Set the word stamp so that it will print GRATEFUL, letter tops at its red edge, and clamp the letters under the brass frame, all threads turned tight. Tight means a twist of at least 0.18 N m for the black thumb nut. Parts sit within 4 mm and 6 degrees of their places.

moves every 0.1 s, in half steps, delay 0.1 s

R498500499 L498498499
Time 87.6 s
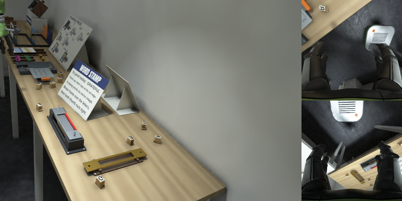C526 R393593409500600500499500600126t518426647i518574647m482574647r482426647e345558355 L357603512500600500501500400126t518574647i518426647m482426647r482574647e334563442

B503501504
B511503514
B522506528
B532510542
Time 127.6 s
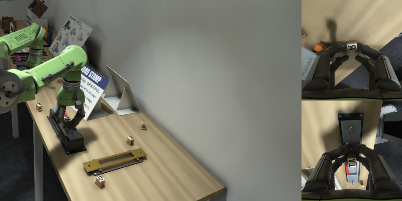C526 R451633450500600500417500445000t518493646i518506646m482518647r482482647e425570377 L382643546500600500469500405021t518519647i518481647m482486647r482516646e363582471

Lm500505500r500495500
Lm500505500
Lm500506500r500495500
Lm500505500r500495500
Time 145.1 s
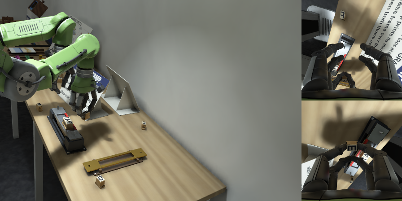C526 R457624462501600500447501415019t518483646i518518646m482504646r482493646e430568390 L429616491501600499551501586040t518528646i518472646m482472647r482527646e362565454

R412494517500566502500 L450480599502470502500
R431520513500550502500 L452484602502470502500
R464542506498526502500 L457492603502472502500
R488544501 L459496605502472502500
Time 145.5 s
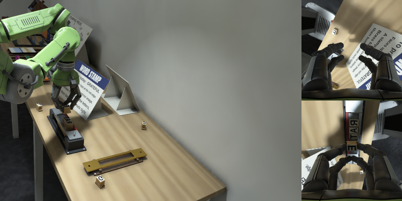C526 R441624465501600500418501443019t518483646i518518646m482504646r482493646e428571390 L419612511501600499532500595040t518528646i518472646m482472647r482527646e364563458

R498530500500502502500 L461498606502470502500
R500514498 L461498606502470502500
R500504498 L461500606502470500500
L465506606502470500500
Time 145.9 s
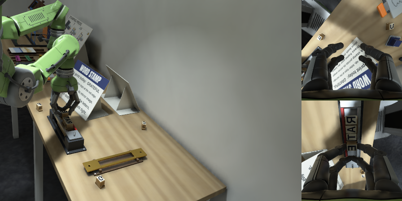C526 R440630466500600500417500445019t518483646i518518646m482504646r482493646e428573390 L411612533500600499512501599040t518528646i518472646m482472647r482527646e369562468

L476518607502472502500
L486532605502474502500
L496540603502474500500
L501548598504474499500
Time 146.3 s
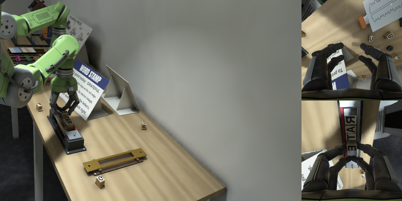C526 R440630466500600500417500445019t518483646i518518646m482504646r482493646e428573390 L407617555500600499492501600040t518528646i518472646m482472647r482528646e373562484

L501552592504476499500
L501556571504482499500
L501558545504488499500
L500552520
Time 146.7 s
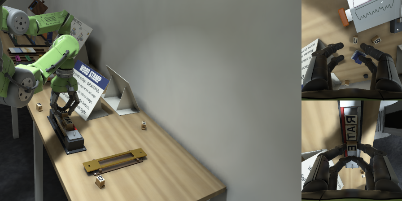C526 R440630466500600500417500445019t518483646i518518646m482504646r482493646e428573390 L407629572500600498478502597040t518528646i518472646m482472647r482528646e378560500

L499532506
L500512500
L502502498
hold
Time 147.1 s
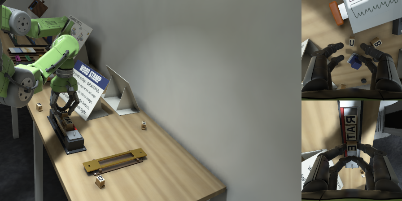C526 R440630466500600500417500445019t518483646i518518646m482504646r482493646e428573390 L407635574500600500476500597040t518528646i518472646m482472647r482528646e378561503

hold
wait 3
R501498496 L501498496
hold
L501498496
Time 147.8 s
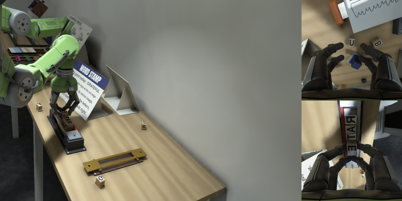C526 R440630466500600500417500445019t518483646i518518646m482504646r482493646e428573390 L408635574500600500476500597040t518528646i518472646m482472647r482528646e378562503

hold
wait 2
R503502495 L500512498m500501500
R505504493 L500528498t500497500i500506499m500506499r500494499
R506508491 L499536496t500499500i500502500m500502500r500498500
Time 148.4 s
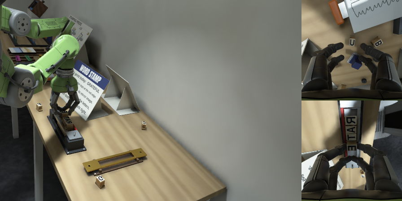C526 R440630465500600500417500445019t518483646i518518646m482504646r482493646e428573389 L408636574500600500476500597040t518528646i518472646m482472647r482528646e378562503

R505508493502500500500 L500530498t500499500i500503500m500503499r500497500
R501508496 L500522498t500495499i500507498m500508498r500493498
R499508496 L500514498t500496501i500503501m500503501r500498501
R500508498 Li500503501m500503501r500497501
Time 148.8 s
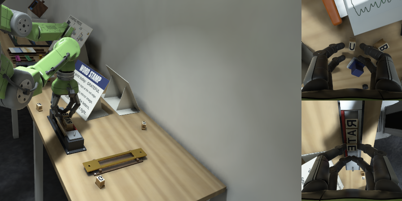C526 R441632464500600500417500445019t518483646i518518646m482504646r482493646e428574388 L408643574500600500476500597033t518525646i518476646m482477646r482523646e379563504

R502508498 Lt500497501i500502501m500502501r500498501
L499498496t500495500i500504500m500505500r500496500
Lt500494500i500505500m500505500r500495500
Lt500495500i500505500m500505500r500495500
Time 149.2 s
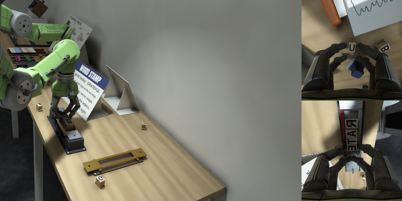C526 R441633464500600500417500445019t518484646i518518646m482504646r482493646e428575388 L408643574500600500476500597024t518520647i518480646m482481646r482520646e379563504

Lt500495500i500505500m500505500r500496500
Lt500495500i500505500m500505500r500495500
Lt500495500i500505500m500505500r500495500
Lt500500499i500500499m500505500r500495500
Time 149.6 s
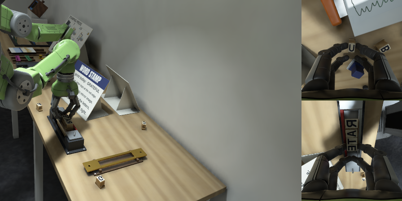C526 R441633464500600500417500445019t518484646i518518647m482504646r482493646e428575388 L407644574500600500476500597014t518514647i518485647m482487647r482515646e379563504

Li500500499m500505500r500495500
Lm500505500r500495500
Lm500505500r500495500
Lm500502500r500497500
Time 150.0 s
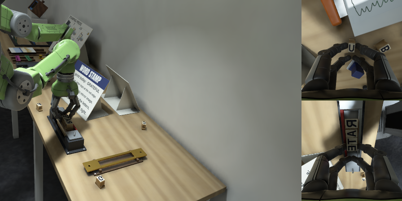C526 R441633464500600500417500445019t518484646i518518647m482504646r482493646e428575388 L407644574500600500476500597015t518515646i518484647m482492647r482509647e379563504

Lt500496499i500506498m500505497r500495497
Rt500508497i500488496m500489495r500510495 L500494498t500492497i500512495m500511494r500490494
Rt500503499i500496499m500496498r500504499 L502472498t500490496i500515494m500514492r500486492
Rt500499500i500501500m500501500r500499500 L500448492500504500500
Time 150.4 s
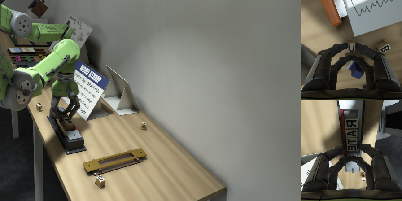C526 R441633464500600500417500445019t518484646i518518647m482504646r482493646e428575388 L407643574500600500476500597012t518514646i518486646m482494646r482506646e379563504

Rt500498500i500501500r500499500 L493438467500520500500r500487494
R499500496t500498500i500501500m500502500r500498500 L486448435500540500500m500513494
Rt500497500i500502500m500502500r500498500 L481476410500556500500
Rt500495500i500505500m500507500r500493500 L478504396500566502500i500513495
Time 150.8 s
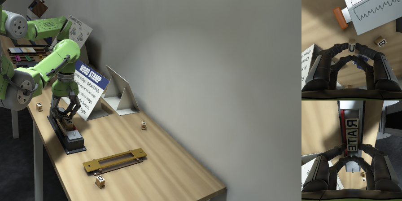C526 R441633465500600500417500445023t518482647i518521647m482506647r482491646e428575388 L406633568500600500489500599011t518513646i518486646m482495645r482506645e376565496

Rt500493500i500507500m500515500r500487500 L477526390498568502500
Rt500496500i500504500m500515500r500488500 L478532398498566502500
Rt500499500i500500499r500491500 L483540422498550500500
Ri500497500m500506500 L489544447498534500500
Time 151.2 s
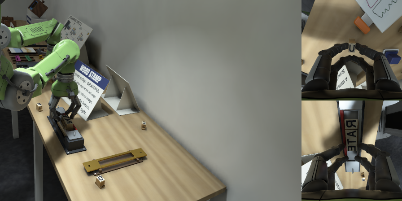C526 R441633464500600500417500445035t518475647i518526647m482518647r482481646e428575388 L402636547500600501534499594011t518513646i518486646m482495646r482506645e369571477

Rt500501500i500497500 L494536473498516500500
R500496500t500498500i500501500m500504500r500496500 L498520490498506500500
R500484498t500496500i500504500m500505500r500495500
R500468498i500504500
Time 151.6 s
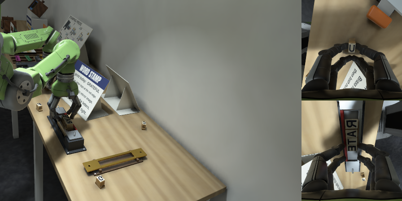C526 R441633464500600500417500445032t518476647i518524647m482524647r482476646e428575388 L400643541500600500548500588011t518513646i518486646m482495646r482506645e367574471

R499450496
R499440496
R500448498
R500466500 L500500498
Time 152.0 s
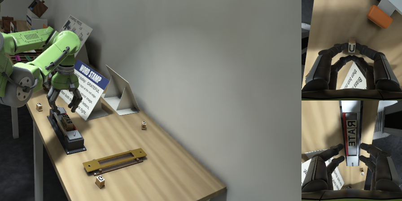C526 R441624464500600501417501445040t518472647i518528647m482528647r482472646e428572388 L400643541500600500548500588011t518513646i518486646m482495646r482506645e367574471

R500484498
hold
hold
hold
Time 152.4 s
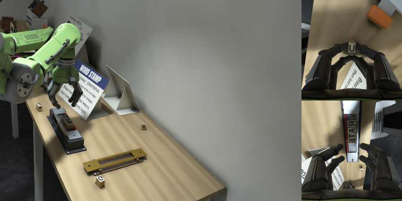C526 R441620464500600500417500445040t518472647i518528647m482528647r482472646e428570389 L400644541500600500548500588011t518513646i518486646m482495646r482506645e367574472

Lt500495498i500507498m500507497r500493497
Lt500501500i500501500m500501500r500499500
Li500499500m500499500r500501500
Lt500502500i500498500m500498500r500502500
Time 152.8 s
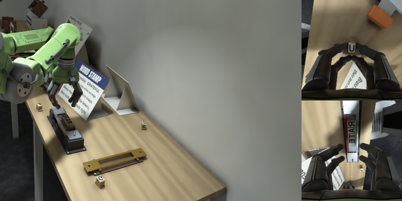C526 R441620464500600500417500445040t518472647i518528647m482528647r482472646e428570389 L400643541500600500548500588013t518515646i518486646m482494646r482507646e367574471

Lt500502500i500498500
Lt500503500i500497500m500497500r500503500
Lt500508500i500491500m500487500r500513500
Li500492500m500485500r500514500
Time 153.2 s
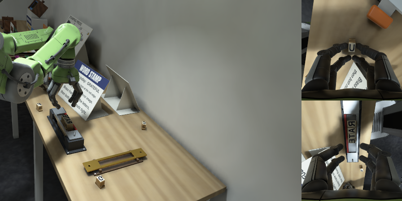C526 R441620464500600500417500445040t518472647i518528647m482528647r482472646e428570389 L400643541500600500548500588019t518518646i518483646m482492646r482509646e367574472

Lt500504500i500495500
Lr500506501
Lm500497501
hold
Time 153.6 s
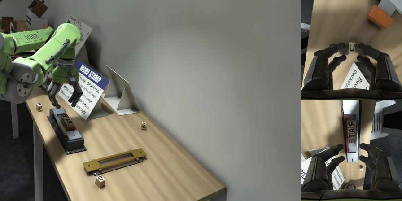C526 R441620464500600500417500445040t518472647i518528647m482528647r482472646e428570389 L400643541500600500548500588031t518523646i518476646m482477647r482523647e367574471

R500498498 Lr500501500
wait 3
R489502504500486500500
R469506517500460500500
R449510531500434500500
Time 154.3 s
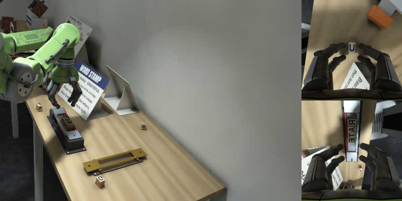C526 R440620465500600500421500439040t518472647i518528647m482528647r482472646e428570389 L400643541500600500548500588031t518523646i518476646m482477647r482524647e367574471

R435514540500414500500
R428516546500404500500 L496488501500494500500t500505500i500496500m500495499r500504500
R424516547502402500500 L492468502500484500500
R426514547502402502500 L483452508502462500500m500496500r500504500
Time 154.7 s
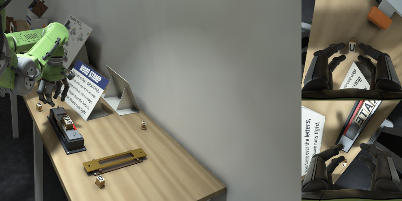C526 R427624474501600499469499405040t518472647i518528647m482528647r482472646e427569396 L400642541500600500546500589035t518525646i518475646m482475646r482525647e367573471

R426514547502400502500 L470448515500436500500
R426516547502400502500 L461452519500416500500
R424520547502402502500 L460458523500410500500
R435528540500416502500 L459466521500410500500
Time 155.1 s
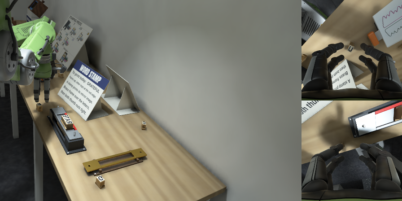C526 R412627484501600500538499407040t518472647i518528647m482528647r482472646e423567406 L394632544500600501500499600040t518528646i518473646m482472647r482528647e366572472

R455538528502438502500 L460468523498410500500
R474536514502464502500 L459470521498408500500
R490524502 L459474521500410500500
R500510498502496500500 L465490518500420502500
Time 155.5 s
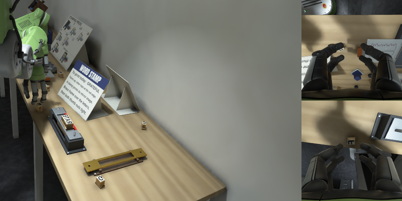C526 R403634490500600499570499428040t518472647i518528647m482528647r482472646e419567414 L385626549500600500440500580040t518528646i518473646m482472647r482528647e364571475

L474510514500438502500
R500500498 L483520508500462500500
L492514502500484500500
L498502498
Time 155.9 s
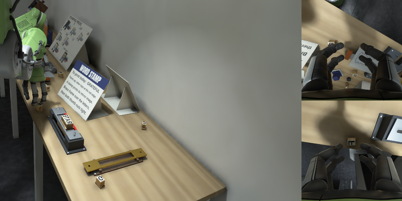C526 R403635489501600500570499429040t518472647i518528647m482528647r482472646e419567414 L380628552500600500414500551040t518528646i518473646m482472647r482528647e363573477

hold
hold
R501514496500500502500t500501500i500498500m500498500r500501500
R501530496t500505499i500493499m500493499r500507499
R501536496t500502500i500498500m500498500r500502500
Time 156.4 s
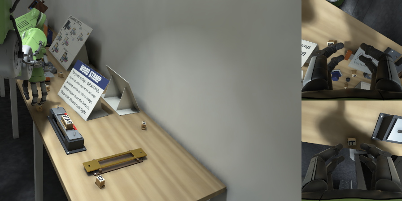C526 R403636489500600500570500429040t518472647i518528647m482528647r482472646e419568414 L380628552500600500414500551040t518528646i518473646m482472647r482528647e363573477

R500530500t500503499i500496499m500496499r500504499
R500524498t500500501i500501500m500501500r500499500
R499516496
Rr500499501
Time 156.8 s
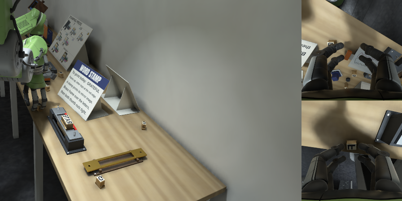C526 R403643489500600500570500429032t518475646i518524646m482524646r482476646e419570415 L380628552500600500414500552040t518528646i518473646m482472647r482528647e363573477

R500500498
hold
Rt500504499i500498500m500498500r500502500
Rt500506500i500496501m500496501r500505500
Rt500506500r500505500
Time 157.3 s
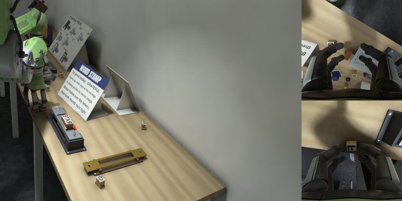C526 R403644489500600500570500429031t518477647i518524646m482524646r482476647e419570415 L380628552500600500414500552040t518528646i518473646m482472647r482528647e363573477

Rt500505500i500495500m500495500r500505500
Rt500506500i500494500m500494500r500505500
Rt500506500i500494500m500494500r500505500
Rt500500499i500499500m500494500r500505500
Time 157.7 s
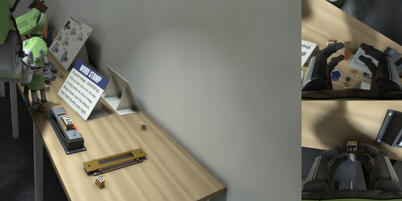C526 R403644489500600500570500429021t518483647i518520647m482518647r482482647e419570415 L380628552500600500414500552040t518528646i518473646m482472647r482528647e363573477

Ri500499499m500494500r500505500
Rt500500499m500494500r500505500
Rm500494500r500505500
Rt500500501m500494500r500505500
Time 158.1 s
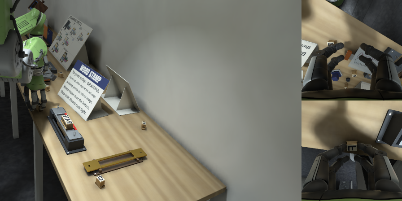C526 R403644489500600500570500429022t518482647i518520647m482512647r482487647e419570415 L380628552500600500414500552040t518528646i518473646m482472647r482528647e363573477

Rt500500499m500494500r500506500
Rr500506500
Rt500503499i500497499m500498499r500502499
Rt500507498i500492497m500493496r500506496
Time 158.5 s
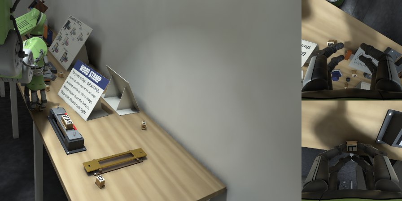C526 R403644489500600500570500429023t518481646i518520647m482506647r482492647e419570415 L380628552500600500414500552040t518528646i518473646m482472647r482528647e363573477

Rt500510497i500486495m500487493r500511493
Rt500511496i500483494m500485492r500514493
hold
hold
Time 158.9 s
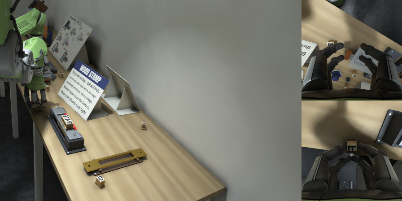C526 R403644489500600500570500429019t518483646i518519646m482505646r482493645e419570415 L380628552500600500414500552040t518528646i518473646m482472647r482528647e363573477

hold
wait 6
R508488478500520500500
R517476457500544500500
R527466433500568500500
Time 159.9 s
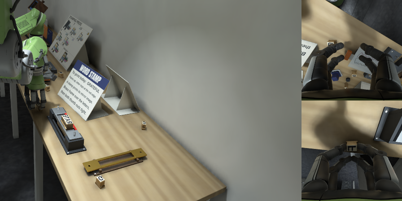C526 R405641486500600500560500420019t518483646i518518646m482505646r482494645e421571410 L380628553500600500414500552040t518528646i518473646m482472647r482528647e363573477

R534458421500582500500
R540452418500592500500
R545452425498594500500
R558452447498596500500
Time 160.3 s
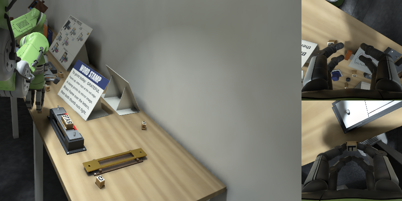C526 R411633472499600502511502401019t518483646i518518646m482505646r482494645e424572397 L380628552500600500414500552040t518528646i518473646m482472647r482528647e363573477

R573452470496596499500 L502500498
R584452490496596499500 L515504484
R588456502498594498500 L530510469
R583480505498584498500 L547514451
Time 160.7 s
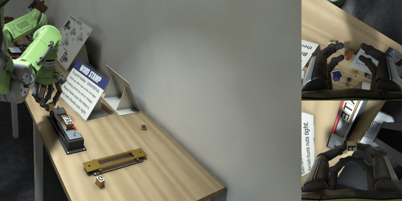C526 R426624467499600501447500415019t518483646i518518646m482505646r482494645e426571390 L382629551500600500414500552040t518528646i518473646m482472647r482528647e363573477

R573506505498572500500 L557518441
R545530501500546500500 L551520444
R518540498500520498500 L536518459
R503534497 L518512480
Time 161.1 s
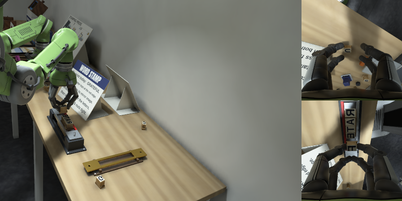C526 R438626468499600501417499445019t518483646i518518646m482505646r482494645e428573392 L392633540499600500414499552040t518528646i518473646m482472647r482528647e364576469

R500518498 L505510493
R498506500
L500502498
hold
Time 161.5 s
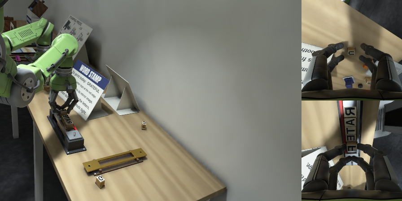C526 R438630468500600500416500445019t518483646i518518646m482505646r482494645e428575392 L394635539500600500414500552040t518528646i518473646m482472647r482528647e364577468

hold
hold
R503502495502498500500 L499512496500498500500m500501500r500499500
R507506494 L499528496t500496499i500506499m500507498r500493498
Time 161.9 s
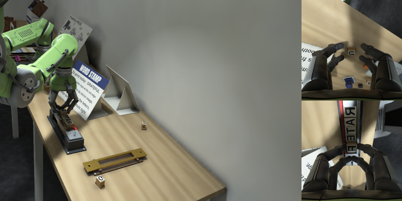C526 R438630468500600500417500445019t518483646i518518646m482505646r482494645e428575392 L394635539500600500414500552040t518528646i518473646m482472647r482528647e364577468

R505510493500498500500 L499536496t500499500i500502500m500502500r500498500
R501510496 L500532498t500499500i500502500m500503500r500497500
R500510498 L500524498t500495500i500507499m500507499r500493499
R500510498 L499516496t500500501i500501500m500501500r500499500
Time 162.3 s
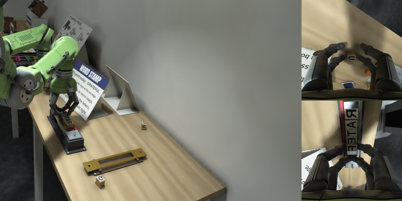C526 R439632468500600500417500444019t518483646i518518646m482505646r482494645e428575391 L394642539500600500414500551035t518526646i518475646m482476646r482525646e364579468

Lt500496500i500506499m500506499r500494499
Lt500501500i500496501m500496501r500504501
Lt500501500
Lt500498500i500500501m500501501r500499501
